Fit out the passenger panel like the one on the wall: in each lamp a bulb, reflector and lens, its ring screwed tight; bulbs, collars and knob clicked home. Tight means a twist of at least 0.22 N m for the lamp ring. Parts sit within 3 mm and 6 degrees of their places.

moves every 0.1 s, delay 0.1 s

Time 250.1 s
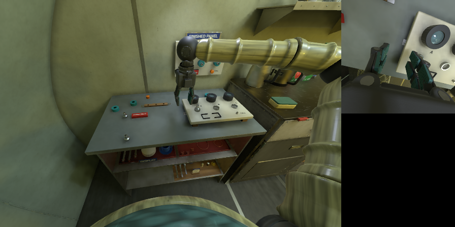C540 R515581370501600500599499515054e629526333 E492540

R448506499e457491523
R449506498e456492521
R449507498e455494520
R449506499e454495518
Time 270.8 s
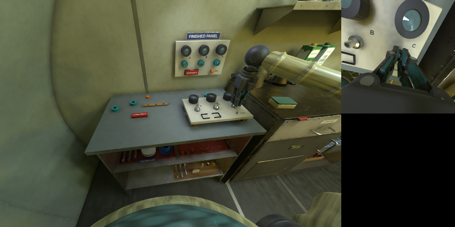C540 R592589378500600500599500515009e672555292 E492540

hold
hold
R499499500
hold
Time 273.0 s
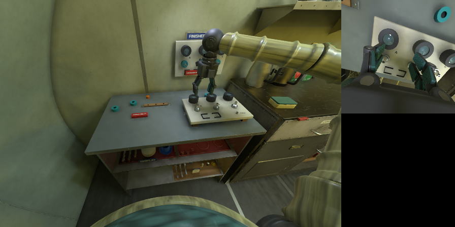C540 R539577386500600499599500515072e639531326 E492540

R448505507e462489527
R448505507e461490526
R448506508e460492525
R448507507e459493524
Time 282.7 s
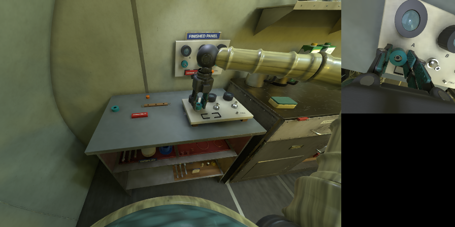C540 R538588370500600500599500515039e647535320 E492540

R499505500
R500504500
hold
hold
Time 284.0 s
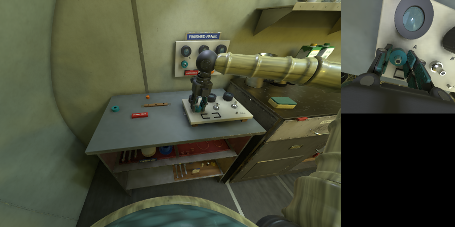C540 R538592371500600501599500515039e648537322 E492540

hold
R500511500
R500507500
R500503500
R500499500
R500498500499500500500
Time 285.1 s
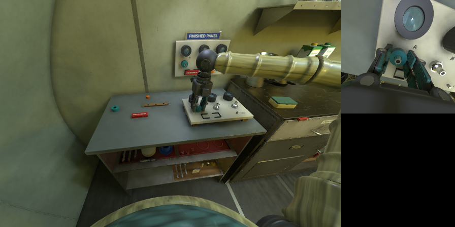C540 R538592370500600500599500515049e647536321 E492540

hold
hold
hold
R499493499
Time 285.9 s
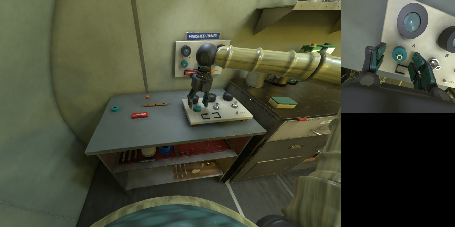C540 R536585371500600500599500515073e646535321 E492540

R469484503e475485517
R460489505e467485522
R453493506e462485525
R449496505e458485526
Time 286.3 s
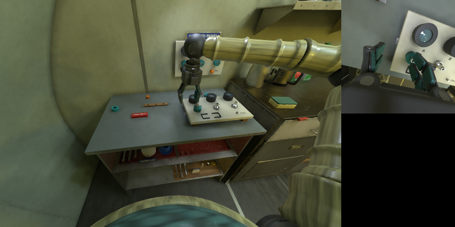C540 R522579372500600500599500515072e636528328 E492540

R447500505e456486525
R447503506e455489524
R448504506e454492523
R448505506e454494522
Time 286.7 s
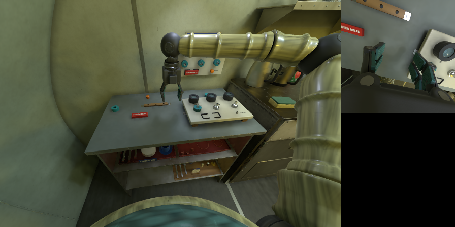C540 R496579375501600499599499515072e612521341 E492540

R448506506e453496520
R448508506e453497518
R448509506e452499517
R448508506e452500515
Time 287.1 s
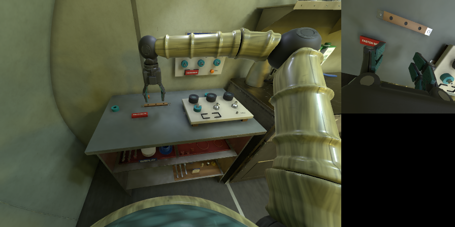C540 R477582377501600499599500515072e596519348 E492540

R448508506e451501513
R448509506e451503512
R449509506e451504510
R449509506e450505508
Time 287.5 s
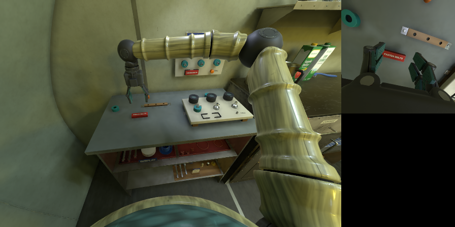C540 R452586380501600499599500515072e569520355 E492540

R448508506e450506506
R448508506e449507504
R450508506e451508502
R456508506e456509501
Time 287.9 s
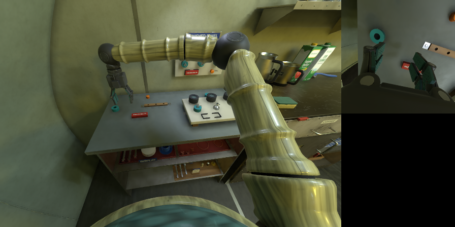C540 R432589382501600499599500515072e552522356 E492540

R463506505e463508500
R474504504e474505499
R484502503e484503499
R493501501
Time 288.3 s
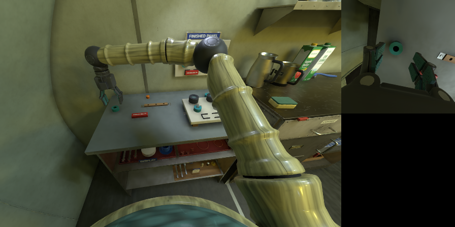C540 R417591384500600499599500515072e534526356 E492540

hold
R500500500
hold
hold
hold
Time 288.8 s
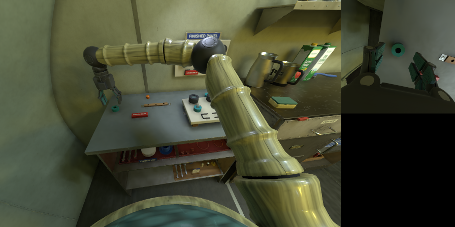C540 R417592384500600500599500515072e534526356 E492540

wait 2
R500506500500500500484
R499513501
R499521501
R499524501e499513505
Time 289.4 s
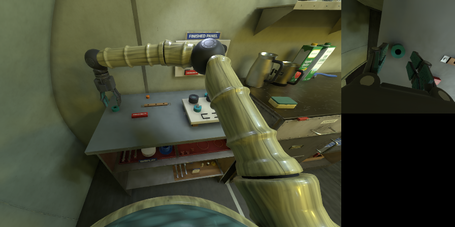C540 R416597384500600500599500515056e533528357 E492540

R500520500e500512505
R500513500e500507503
R500506499
R500503499
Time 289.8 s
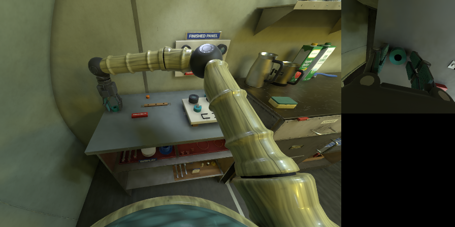C540 R416603384500600500599500515056e533531358 E492540

hold
hold
R500500500500500500476
hold
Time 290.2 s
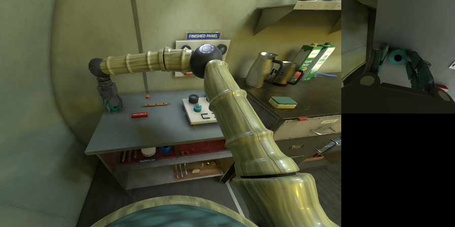C540 R416603384500600500599500515050e533531358 E492540

hold
hold
hold
R500500500500500500492
hold
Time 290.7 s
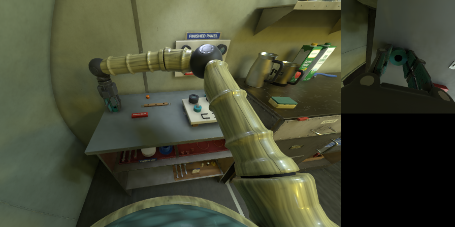C540 R417603384500600500599500515039e533531358 E492540

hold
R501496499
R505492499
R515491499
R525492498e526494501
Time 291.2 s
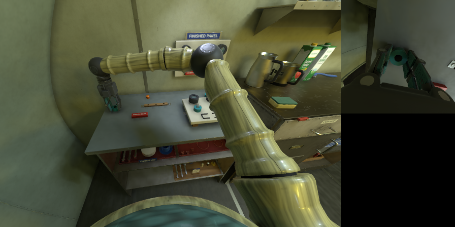C540 R417602384500600500599500515039e535530358 E492540

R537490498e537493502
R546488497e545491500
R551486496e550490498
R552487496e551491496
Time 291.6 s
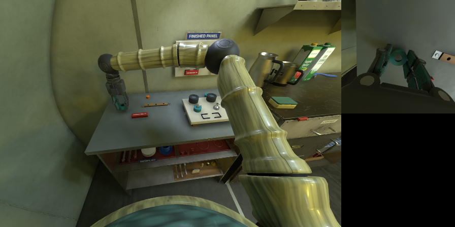C540 R435597383499600500599501515040e555526358 E492540

R552487497e550492494
R553487496e550492491
R553487496e550493489
R553486496e549495488
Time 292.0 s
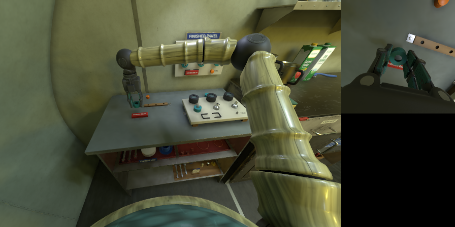C540 R454593382499600500599501515039e572523356 E492540

R553487496e549498487
R553487497e549499485
R553487497e548500483
R553488496e547501481
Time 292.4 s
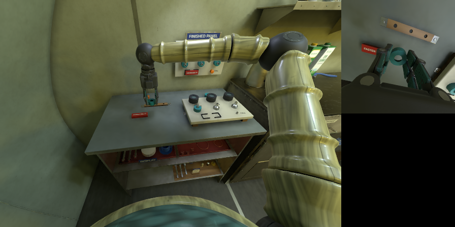C540 R477587380499600500599501515039e594522350 E492540

R553488496e546502479
R553488496e545503478
R553489496e545506477
R553490497e544507475
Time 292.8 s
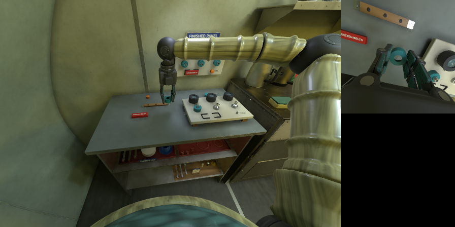C540 R500582379499600500599501515039e615523341 E492540

R554490496e542509474
R554490496e541510473
R554491496e540511471
R554493497e538513471
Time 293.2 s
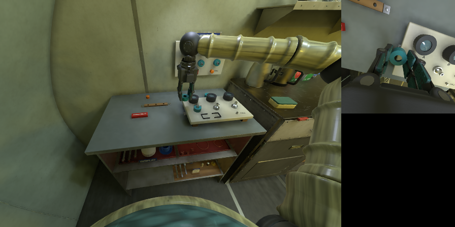C540 R525578377499600500599501515039e638528326 E492540

R554495497e536516471
R553495496e535517470
R551498496e532518471
R547502497e528518473
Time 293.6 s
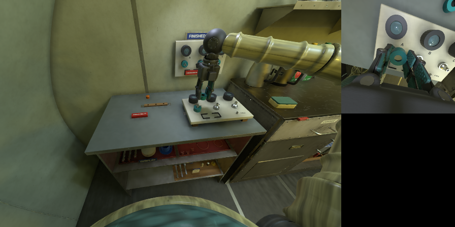C540 R546575375499600500599501515038e650533316 E492540

R538507498e522516478
R529510498e516514484
R517511499e511511490
R508511499
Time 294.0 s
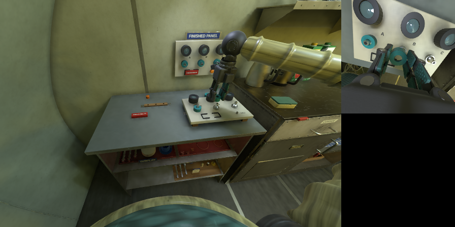C540 R562578374499600500599501515038e660541306 E492540

R502507500
hold
hold
hold
hold
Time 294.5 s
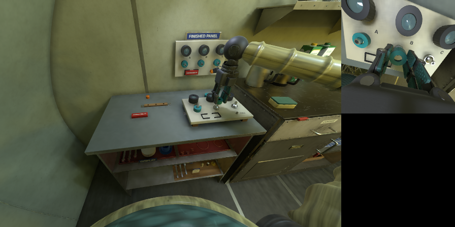C540 R565581374500600500599500515038e661543305 E492540

hold
R500506499
R500512499
R500517500
R499517500
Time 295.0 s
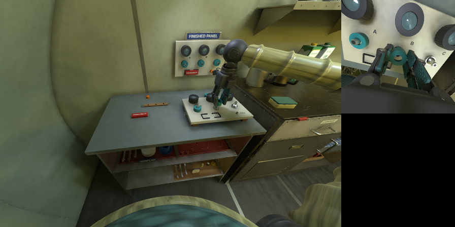C540 R565586374500600500599500515038e662544305 E492540

R499513499
R500508499
R500505500
R499504500
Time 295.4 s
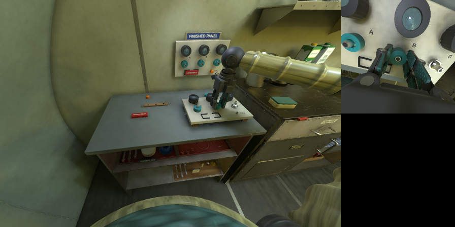C540 R565590374500600500599500515038e663545305 E492540

hold
hold
hold
R500503500
R500507500
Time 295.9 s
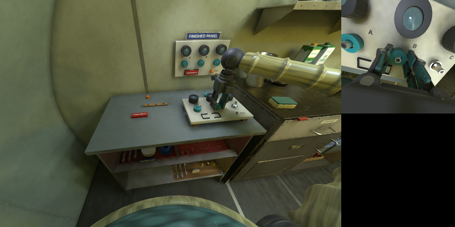C540 R565591374500600500599500515038e663546305 E492540

R500509500
R500511500
R500515500
R500516500
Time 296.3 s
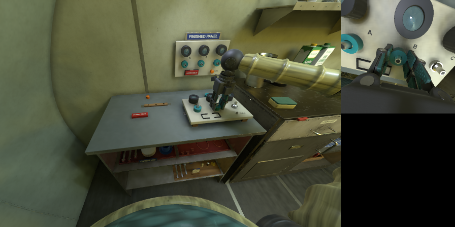C540 R565592374500600500599500515039e663546305 E492540

R500517500
Re502509501
hold
hold
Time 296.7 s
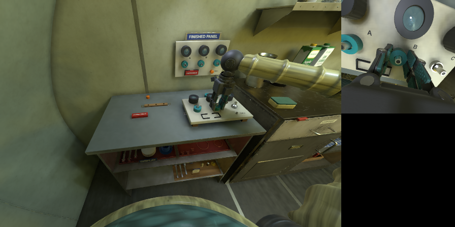C540 R565592375500600501599500515039e663547306 E492540

R500511499
R500507499
R500503499
R500499499
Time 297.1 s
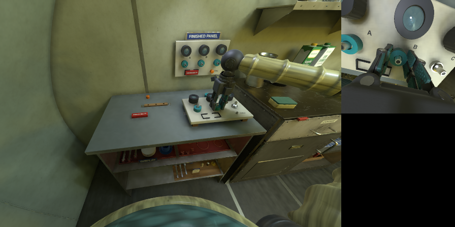C540 R565592374500600501599500515038e663547305 E492540

R500498500
hold
hold
R500498499500500500516
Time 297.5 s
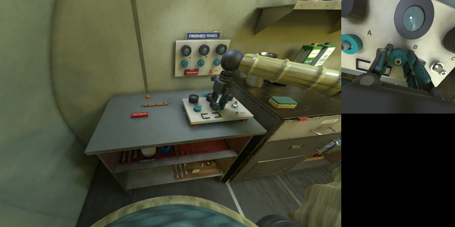C540 R565592374500600500599500515038e663546305 E492540

hold
hold
R500499500
hold
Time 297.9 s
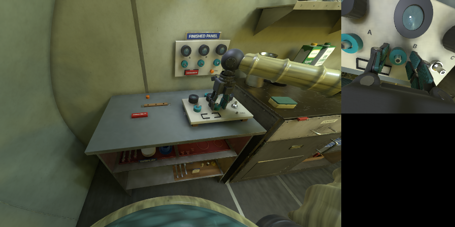C540 R565592374500600500599500515055e663546305 E492540

hold
hold
R499493500
R499485501500500500518
R499479508
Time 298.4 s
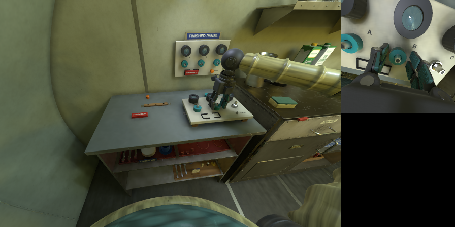C540 R565590374500600500599500515055e662545305 E492540

R500477517
R501479531e487490515
R501484542e483492521
R501491548e480491523
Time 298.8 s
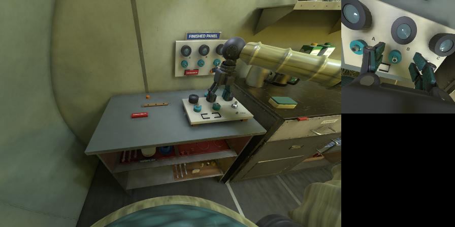C540 R565581382500600500599500515073e659542308 E492540

R501494551e478491524
R502498552e477493525
R502503552e477496525
R502510547e479499523
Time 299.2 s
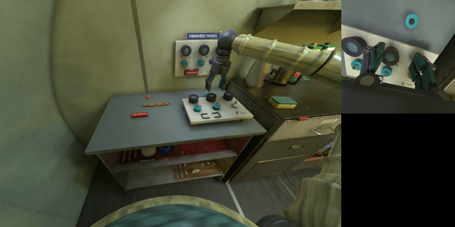C540 R566578403500600499599501515073e650538319 E492540

R502516541501500499500e482504521
R501521530
R500525521
R500522510
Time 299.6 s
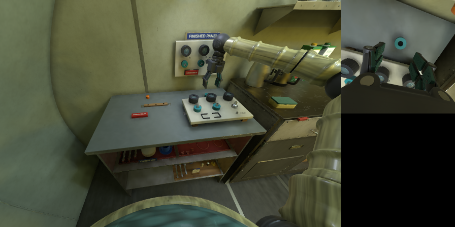C540 R566586422500600499599500515073e641540329 E492540

R500515504
R500508500
hold
hold
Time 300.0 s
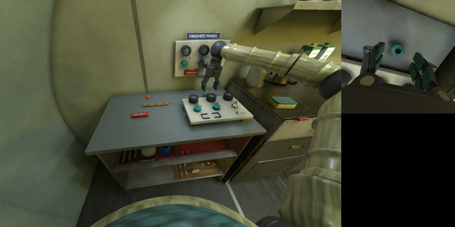C540 R567592424500600500599500515073e641541329 E492540

hold
hold
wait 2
R499506500500500500484
R499512500
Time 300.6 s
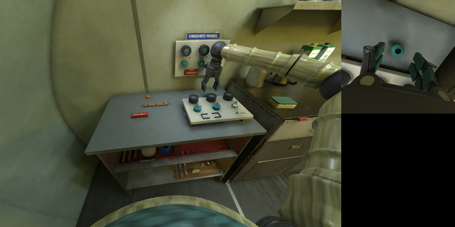C540 R567593424500600500599500515067e641541329 E492540

R500520500e502510502
R500523500
R500520500
R499513499
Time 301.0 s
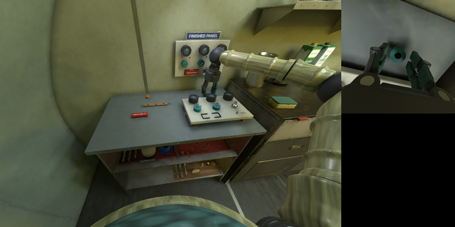C540 R567601424500600500599500515057e642544330 E492540

R499506499
hold
R500500500
R499500500500500500475
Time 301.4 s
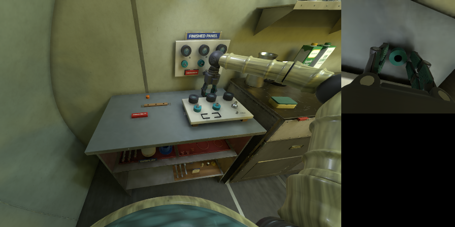C540 R567603424500600500599500515057e642545330 E492540

hold
hold
R500499499
hold
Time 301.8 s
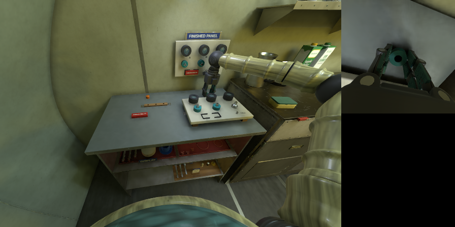C540 R567604424500600500599500515039e642545330 E492540

hold
R499499500500500500490
hold
hold
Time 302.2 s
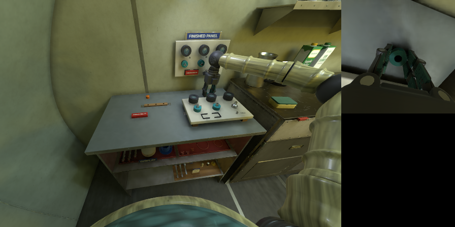C540 R567603424500600500599500515039e642545330 E492540

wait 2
R500492500
R500484499
R501473497e500492497
R502465495e501492496
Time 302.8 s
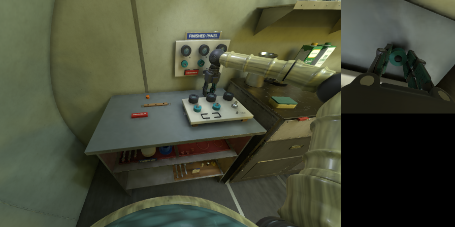C540 R567599423500600500599500515039e642543329 E492540

R504462491
R506465486
R509470481
R512475477
